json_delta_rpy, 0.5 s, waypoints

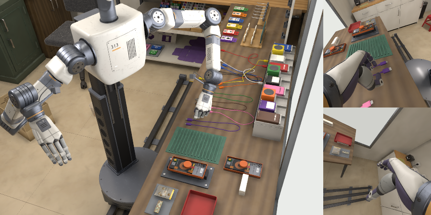R 360 -479 372, 0 0 -100, 100 0 0, 96, tips 15 -12 123, 21 106 124, 4 106 125, -13 107 122, -28 104 102. L 336 233 38, -28 -20 -94, -60 80 0, 13, tips 18 -28 106, 17 -67 107, 6 -43 74, -10 -40 66, -21 -39 59. Base. Camera 1218 -695 1237, -58 47 -66, 67 74 -6

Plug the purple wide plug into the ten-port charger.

{"right": {"position": {"x": -0.5, "y": 0.0, "z": 0.2}}, "left": {"position": {"x": -7.3, "y": -7.6, "z": -14.5}, "rotation": {"roll": -0.1, "pitch": 0.0, "yaw": -2.4}, "thumb": {"thumb_x": -0.1, "thumb_y": 0.8, "thumb_z": 0.0}, "index": {"index_x": 0.2, "index_y": -0.1, "index_z": 0.0}, "middle": {"middle_x": -0.3, "middle_y": 0.0, "middle_z": 0.1}, "ring": {"ring_x": 0.0, "ring_y": 0.0, "ring_z": -0.4}, "little": {"little_x": 0.5, "little_y": -0.3, "little_z": 0.1}}}
